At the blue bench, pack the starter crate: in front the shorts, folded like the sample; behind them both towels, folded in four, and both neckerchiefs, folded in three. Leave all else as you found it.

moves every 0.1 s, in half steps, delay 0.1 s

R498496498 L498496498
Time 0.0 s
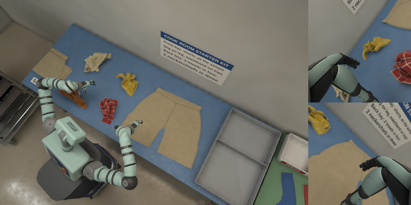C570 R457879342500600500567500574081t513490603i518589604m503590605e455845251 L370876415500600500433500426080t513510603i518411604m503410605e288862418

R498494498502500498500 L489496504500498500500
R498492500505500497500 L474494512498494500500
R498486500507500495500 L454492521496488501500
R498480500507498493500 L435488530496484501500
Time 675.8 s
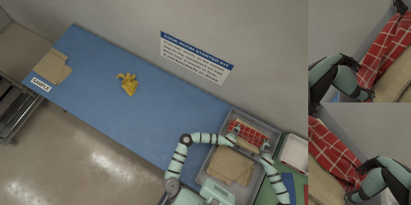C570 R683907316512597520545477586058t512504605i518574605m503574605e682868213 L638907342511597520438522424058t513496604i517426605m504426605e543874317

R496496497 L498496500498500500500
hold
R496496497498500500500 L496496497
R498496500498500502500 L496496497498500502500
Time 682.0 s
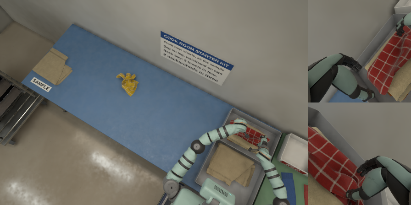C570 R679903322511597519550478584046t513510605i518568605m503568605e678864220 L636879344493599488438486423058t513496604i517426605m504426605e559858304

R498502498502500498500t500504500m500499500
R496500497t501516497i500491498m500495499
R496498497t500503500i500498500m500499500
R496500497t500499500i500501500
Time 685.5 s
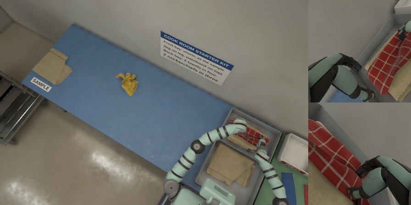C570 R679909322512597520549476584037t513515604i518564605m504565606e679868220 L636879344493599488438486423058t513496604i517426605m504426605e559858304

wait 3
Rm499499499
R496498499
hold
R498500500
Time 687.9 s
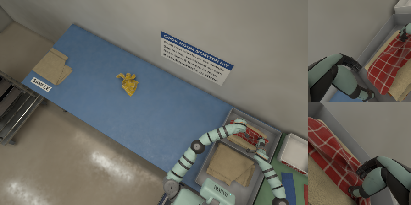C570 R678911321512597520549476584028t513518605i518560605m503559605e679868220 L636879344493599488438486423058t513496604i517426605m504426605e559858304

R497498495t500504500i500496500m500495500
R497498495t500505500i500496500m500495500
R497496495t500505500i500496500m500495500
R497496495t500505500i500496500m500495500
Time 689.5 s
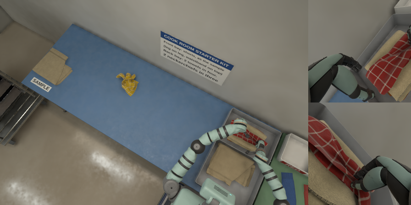C570 R677911319512597520549476584001t513530606i518544606m503543607e680868218 L636879344493599488438486423058t513496604i517426605m504426605e559858304

hold
hold
hold
hold
R498492500502500498500t505538478
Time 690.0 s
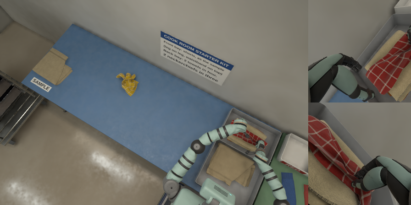C570 R677911319512597520549476584000t513532605i518544606m504544607e680868218 L636879344493599488438486423058t513496604i517426605m504426605e559858304

R498486500
R498480500
R500476502502500498500e495490505
R500476502
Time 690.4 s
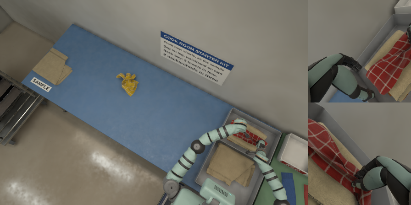C570 R677908319513597521549475583000t513532605i518544606m504544607e680867218 L636879344493599488438486423058t513496604i517426605m504426605e559858304

R499476504502500498500
R499476504502500498500i497474486
R499476504502500498500
R499478506504498499500
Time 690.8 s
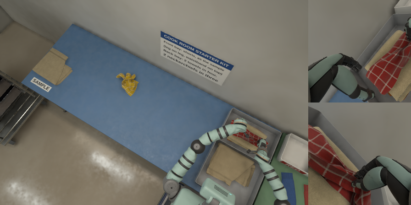C570 R678903321514596523549473583000t513532605i518544606m504544607e679864218 L636879344493599488438486423058t513496604i517426605m504426605e559858304

R501480506504496499500
R503480509503496496500
R503480509503494496500
R500480510504494499500
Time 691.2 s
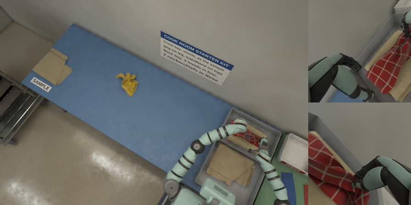C570 R678900323515595526546470584000t513532605i518544606m504544607e679864218 L636879344493599488438486423058t513496604i517426605m504426605e559858304

R500480512504496499500
R502480512505496497500
R502482512505494497500
R500486510
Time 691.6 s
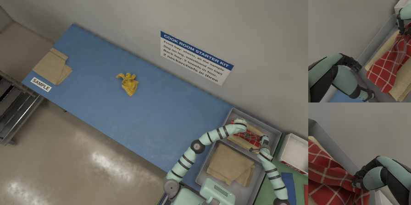C570 R679896326515594529542467584000t513532605i518544606m504544607e678864219 L636879344493599488438486423058t513496604i517426605m504426605e559858304

R501490508502498500500
R499492504502498500500
hold
hold
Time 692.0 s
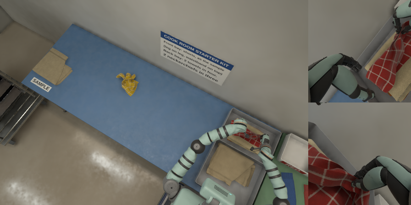C570 R680895327515594531541466585000t513532605i518544606m504544607e678864220 L636879344493599488438486423058t513496604i517426605m504426605e559858304

R498496500504500499500
R498494502507500495500
R499492504511500494500
R499492504513500494500
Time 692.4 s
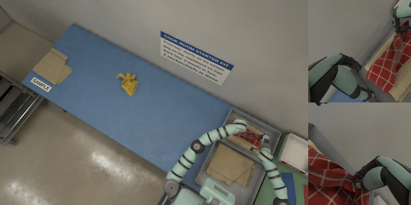C570 R680894328517592534540462583000t513532605i518544606m504544607e678865220 L636879344493599488438486423058t513496604i517426605m504426605e559858304

R499492506515500492500
R499492506515500492500
R499492506515500492500
R499492506515500492500
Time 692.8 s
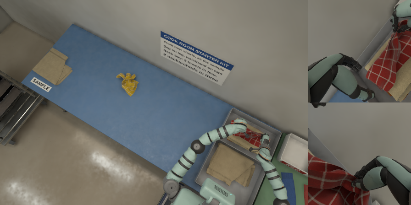C570 R681893330522586546537449578000t513532605i518544606m504544607e680868219 L636879344493599488438486423058t513496604i517426605m504426605e559858304

R499492506515500492500e499508504
R499492506515500492500e499510506
R497490506515500492500e501520506
R497494506515500494500
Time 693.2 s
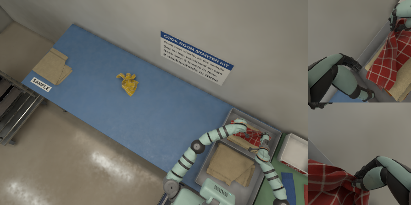C570 R681892332526580554535440572000t513532605i518544606m504544607e680869218 L636879344493599488438486423058t513496604i517426605m504426605e559858304

R499494506511500496500
R499494504509500495500
hold
hold
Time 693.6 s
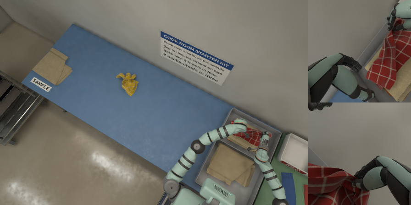C570 R681891333529575560533433567000t513532605i518544606m504544607e681872219 L636880344493599488438486423058t513496604i517426605m504426605e559858304

hold
hold
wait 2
R495494493498500500500 L495502495504500499500t500495500i500505500m500504500
R494490489494500501500 L495506493509500493500t500491500i500506500m500503500
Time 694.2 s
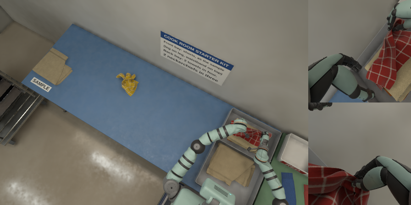C570 R681891333529575560533433567000t513532605i518544606m504544607e681873219 L636880344493599488438487423058t513496604i517426605m504426605e559858304

R494488487491500505500 L493512491514498490500t500498500i500502500m500502500
R490486484489500506500 L494516489516498488500t500495500i500504500m500502500e459512528
R491486480489500504500 L494518489516500486500t500501500i501500500e461510526
R493484479489500504500 L496518489516500486500
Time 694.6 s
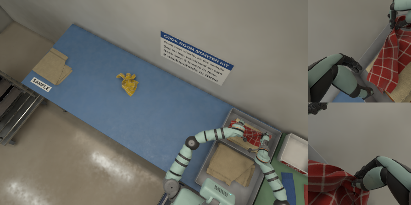C570 R680889330526580554535440572000t513532605i518544606m504544607e681868216 L636884343502600501438502422047t513490605i518431605m504429605e548860312

R493486481487500506500 L496518489516500486500i500499500
R491486480487500506500 L496518489518500487500
R491486480489500506500 L496518489518500487500
R493486481489500506500 L496516489516500486500
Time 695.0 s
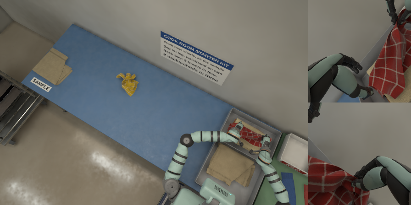C570 R679887326523585547537447577000t513532605i518544606m504544607e681865215 L636888341511598514439517423048t513491605i518430605m504430605e543862315

R493484481489500506500 L496518489516500486500
R493486481489500504500 L496518489516500486500
R492488485491500503500 L497516491514500488500
R494490489493500503500e496488501 L497508493511500492500
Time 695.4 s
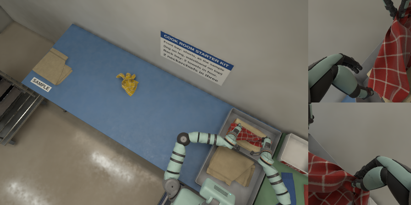C570 R678885322519589540539455581000t513531605i518544606m504544607e680862213 L636892339521594526441533426048t513491605i518430605m504430605e538866318

R495494493495500503500 L499504496
hold
R498496498
hold
L496496497
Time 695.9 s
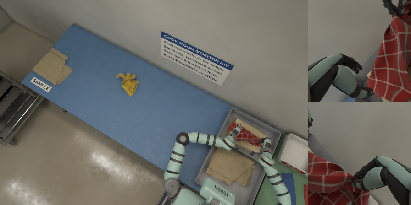C570 R677884321518591538540458582000t513531605i518544606m504544607e680859212 L636893339523593529442537427048t513491605i518430605m504430605e537867318

hold
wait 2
R501502496 L499496496
R503506494499498504500 L502496490502500498500
R504512490501498506500 L504496486505500497500
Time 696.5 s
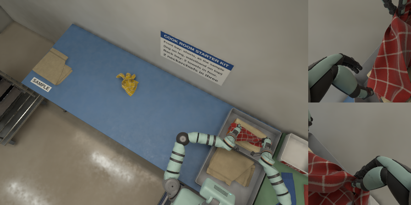C570 R677885320518591538540458582000t513531605i518544606m504544607e680860212 L636893339523593529442537427048t513491605i518430605m504430605e537867318

R506516489503498509500 L504494485505500497500
R506518489502496510500 L505494483503500496500
R506520489500496510500 L505494483505500497500
R508520487501498508500 L502496484505500497500
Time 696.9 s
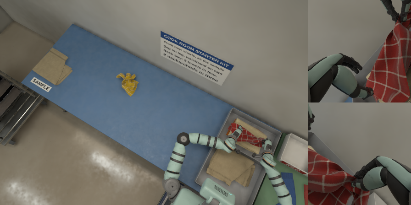C570 R679889319511591539540460582000t513531605i518544606m504544607e682862209 L637893336526591532443541428048t513491605i518430605m504430605e538867318

R508520487501498508500 L502496484505500497500
R506518489500496510500 L505496483505500497500
R506518489500496510500 L505494483505502497500
R504514490501498506500 L502494486503500496500
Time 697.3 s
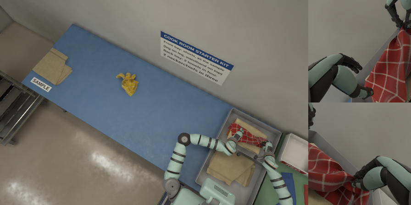C570 R681894316504592540541462583000t513531605i518544606m504544607e684865206 L639892333528589535444545430048t513491605i518430605m504430605e540868318

R501508494501498504500 L500496490
R499502496
R498498498
L498496500
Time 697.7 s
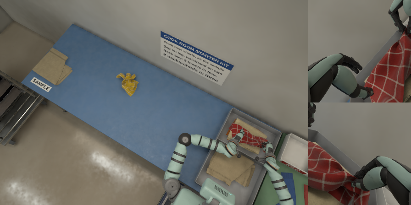C570 R682897315499591541542463583000t513531605i518544606m504544607e685866204 L640892331529589536445546431048t513491605i518430605m504430605e541868317

hold
hold
R494486501 L490490500500502500500
R489474504498500498500 L483484503
R485462508499500496500 L475476506498502502500
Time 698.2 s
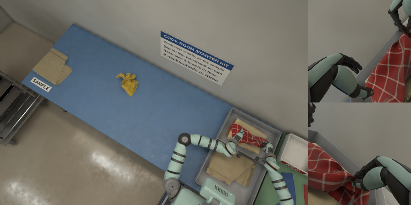C570 R681895316500591540541463583000t513531605i518544606m504544607e685866204 L639891331529589536444546431048t513491605i518430605m504430605e540867318

R482454509499500496500 L469472507495504503500
R480448509499500496500 L465470507495504503500e469480503
R481448507499500496500 L465470507495504503500
R481450503499500496500 L463472506495504503500
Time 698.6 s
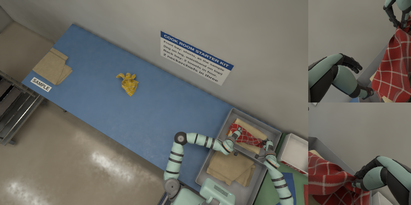C570 R677884318503592539540463584000t513531605i518544606m504544607e682861208 L631885333528590532441543431048t513491605i518430605m504430605e532863319

R481452503499500496500 L463476506495504505500
R481452503499500496500e485478520 L463476504495504505500
R484450501499500496500e483472516 L463476502495504503500
R484450498499500494500e486478514 L461478502495504503500
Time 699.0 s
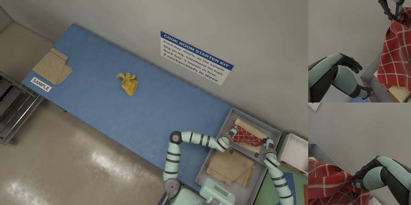C570 R674874319506592538539463584000t513531605i518544606m504544607e679855210 L623881334526592528438538432048t513491605i518430605m504430605e524860319

R483450495499500496500 L459480504497504504500
R483452495498500498500 L457482503497504504500
R481450493499500496500 L455480501495506503500
R479452491499500496500 L454482499495506503500
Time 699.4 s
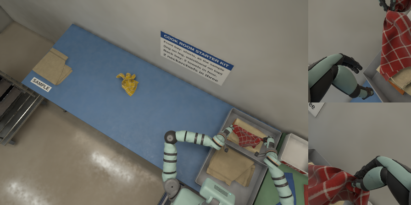C570 R671866318508593537538463585000t513531605i518544606m504544607e677852211 L615877335525594525435535433048t513491605i518430605m504430605e517859319

R478452488499500496500 L451482500497504506500
R476452486 L451484500497506506500
R476452484498502498500 L452484498497506504500
R476454482499500496500 L452486495495506503500
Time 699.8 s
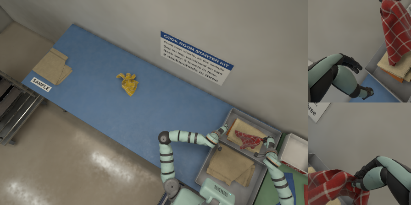C570 R666856316511593536537463585000t513531605i518544606m504544607e675847212 L605874335523595522431532435048t513491605i518430605m504430605e507858318

R475454482499500496500 L453486493495506503500
R475456480498500498500 L457488491497506506500
R477458480498500498500 L459490490497504506500
R479460479498500498500 L463494488495504503500
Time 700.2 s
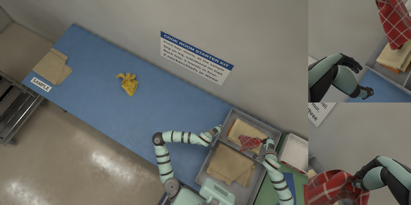C570 R661845311513593535536463585000t513531605i518544606m504544607e671841211 L594872333521596518427527438048t513491605i518430605m504430605e496858316

R477460476498500498500 L466496487495506503500
R478462474 L466496485497506504500
R478462474 L468496483497504504500
R476462472e489480490 L471496481497502504500
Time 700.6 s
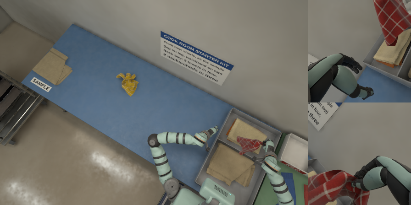C570 R657838307514593534536463586000t513531605i518544606m504544607e669838210 L587872331519597515424525440048t513491605i518430605m504430605e490858314

R476464472e490480488 L471496481497504504500
R474466470 L469496481497504504500
R472468469 L471498481497504504500
R473468467 L473498482497504504500
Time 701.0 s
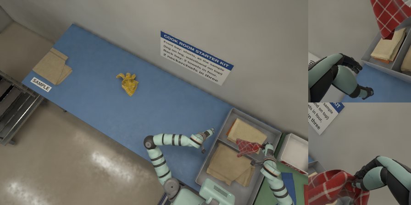C570 R651831301514593534536463586000t513531605i518544606m504544607e667833207 L580872327517598513422522442048t513491605i518430605m504430605e484857311

R473468467 L473496480497504504500
R471468465 L473496478497504504500
R471470465 L475496478497504504500
R476476470e496496499 L481496481
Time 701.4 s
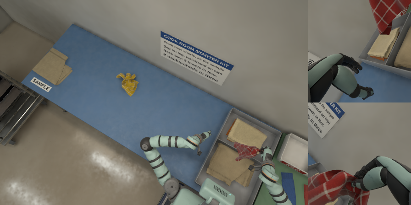C570 R644824293514593534536463586000t513531605i518544606m504544607e664829203 L574872322515598511419518444048t513491605i518430605m504430605e478857307

R483484479e499502506 L486496484498502502500
R492492489e499502506
hold
hold
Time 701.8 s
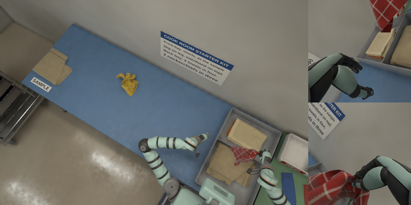C570 R642822291514593534536463586000t513531605i518544606m504544607e664829203 L572872320515598509419517444048t513491605i518430605m504430605e476857306

hold
hold
hold
hold
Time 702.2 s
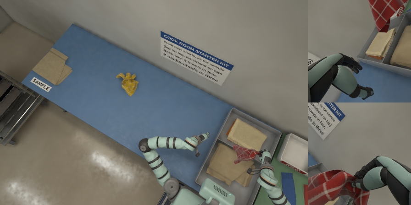C570 R642822291514593534536463586000t513531605i518544606m504544607e664829203 L572872320515598509419517444048t513491605i518430605m504430605e476857306

R503498496 L504496499
hold
hold
hold
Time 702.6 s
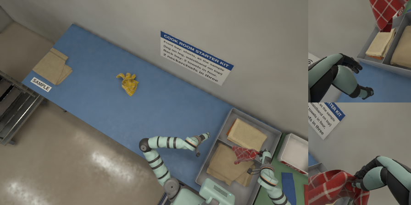C570 R642822291514593534536463586000t513531605i518544606m504544607e664829203 L573872320514599509419517445048t513491605i518430605m504430605e477857307

hold
hold
hold
hold
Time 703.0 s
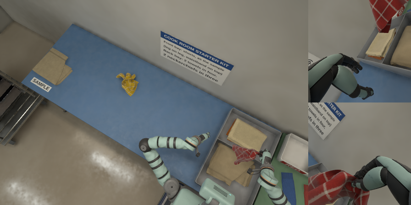C570 R642822291514593534536463586000t513531605i518544606m504544607e664829203 L573872320515598509419517445048t513491605i518430605m504430605e477857307

hold
hold
hold
hold
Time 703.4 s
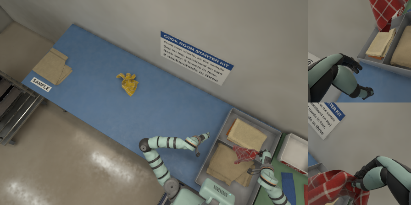C570 R642822291514593534536463586000t513531605i518544606m504544607e664829203 L573872320515598509419517444048t513491605i518430605m504430605e477857307

hold
hold
hold
hold
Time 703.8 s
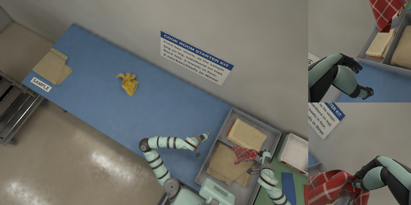C570 R642822291514593534536463586000t513531605i518544606m504544607e664829203 L573872320515598509419517444048t513491605i518430605m504430605e477857307

hold
hold
hold
hold
hold
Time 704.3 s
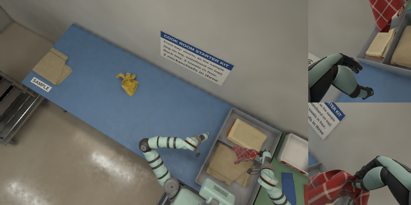C570 R642822291514593534536463586000t513531605i518544606m504544607e664829203 L573872320515598509419517444048t513491605i518430605m504430605e477857307

hold
hold
hold
hold
B499504500
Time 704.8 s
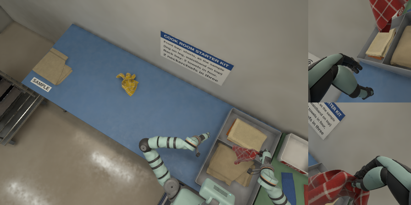C570 R642822291514593534536463586000t513531605i518544606m504544607e664829203 L573872320515598509419517444048t513491605i518430605m504430605e477857307

B499510500
B498516500
R490496502500500498500 B497522500
R492496501 B496528500
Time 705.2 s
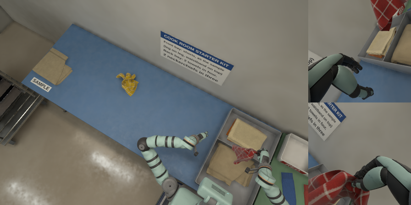C570 R637822293514593534536463586000t513531605i518544606m504544607e658829206 L567872323514599509419517445048t513491605i518430605m504430605e471857309

L494498499 B495534501
B494539501
B493545500
B493550500
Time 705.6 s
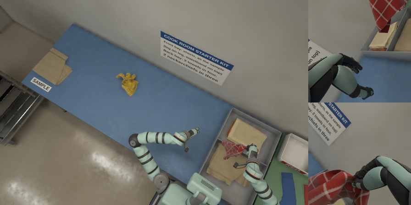C570 R623822299514593534536463586000t513531605i518544606m504544607e647829211 L553872329514599509419517444048t513491605i518430605m504430605e459857314

B492554501
B491557501
B491561501
B491564501
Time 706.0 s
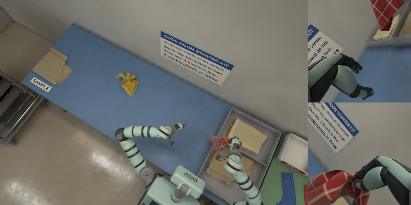C570 R600822310514593534535463586000t513531605i518544606m504544607e625829221 L530872339514599509419517444048t513491605i518430605m504430605e437857324

B490566501
B490568501
B490570501
B489571501
